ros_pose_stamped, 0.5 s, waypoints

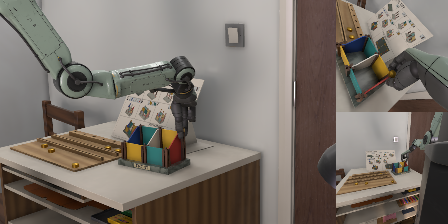R 596 307 118, 0 0 -100, 18 98 0, 15, tips 20 37 149, 31 73 150, 8 70 149, -13 50 70. Base. Camera 451 -1491 581, 6 98 -21, 100 -6 -4
pose: {position: {x: 0.5963, y: 0.3068, z: 0.1184}, orientation: {x: 0.091, y: 0.996, z: -0.001, w: 0.001}}
gripper: {position: 0.0149}
thumb: {thumb_x: 0.0196, thumb_y: 0.0373, thumb_z: 0.1487}
index: {index_x: 0.0310, index_y: 0.0727, index_z: 0.1504}
middle: {middle_x: 0.0078, middle_y: 0.0700, middle_z: 0.1495}
ring: {ring_x: -0.0134, ring_y: 0.0504, ring_z: 0.0703}
base: {forward: 0.0000, left: 0.0000, turn_left: 0.000}

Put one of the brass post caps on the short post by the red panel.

pose: {position: {x: 0.5967, y: 0.3068, z: 0.1198}, orientation: {x: 0.090, y: 0.996, z: -0.001, w: 0.001}}
gripper: {position: 0.0179}
thumb: {thumb_x: 0.0196, thumb_y: 0.0354, thumb_z: 0.1489}
index: {index_x: 0.0311, index_y: 0.0739, index_z: 0.1505}
middle: {middle_x: 0.0086, middle_y: 0.0714, middle_z: 0.1492}
ring: {ring_x: -0.0134, ring_y: 0.0504, ring_z: 0.0702}
base: {forward: -0.0002, left: 0.0000, turn_left: 0.000}
